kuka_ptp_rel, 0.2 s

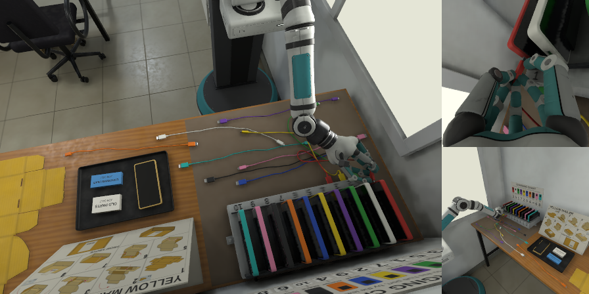R joints -1 54 79 114 48 58, 863 192 916, 68 70 -23, -34 2 -94, 1, tips 0 -11 146, 36 -12 146, 10 4 147, -1 3 149, -8 -4 151. Torso joints 574. Base. Camera 977 -294 1599, -38 6 -92, 20 98 -2

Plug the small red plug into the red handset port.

GRIP(0.0)
SET_thumb({thumb_x 0.0, thumb_y 1.0, thumb_z -1.0})
SET_index({index_x -3.3, index_y 1.7, index_z -0.1})
SET_middle({middle_x -1.7, middle_y -2.4, middle_z -1.9})
SET_ring({ring_x 1.9, ring_y -2.0, ring_z -1.9})
SET_little({little_x 2.7, little_y 1.1, little_z -1.9})
